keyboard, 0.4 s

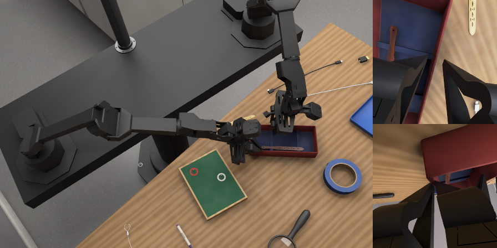R 129 1095 476, 75 66 -8, 9 2 100, 2. L 186 1102 570, -22 98 2, 9 0 100, 24. Camera 1147, -9 88 47, 99 10 0

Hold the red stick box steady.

R> a1 f2 w1 z17 L> x24
